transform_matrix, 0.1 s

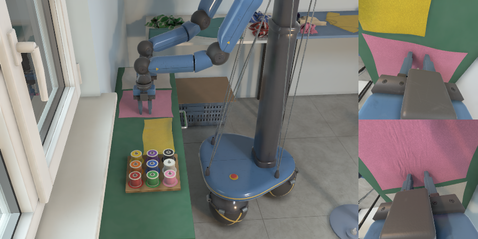R 527 26 763, 0 0 -100, 100 -5 0, 31. L 539 211 763, 0 0 -100, 100 -5 0, 31. Base. Camera 499 1677 1682, -6 -83 -55, -100 8 0
right matrix: 0.051 0.999 0.000 0.527 0.999 -0.051 -0.004 0.026 -0.004 0.000 -1.000 0.763; gripper: 0.031
left matrix: 0.052 0.999 0.000 0.539 0.999 -0.052 0.001 0.211 0.001 0.000 -1.000 0.763; gripper: 0.031
base: 0.000 0.000 0.000

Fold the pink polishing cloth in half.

right matrix: 0.051 0.999 -0.001 0.528 0.999 -0.051 -0.004 0.026 -0.004 0.000 -1.000 0.761
left matrix: 0.052 0.999 0.000 0.540 0.999 -0.052 0.001 0.211 0.001 0.000 -1.000 0.760; gripper: 0.030
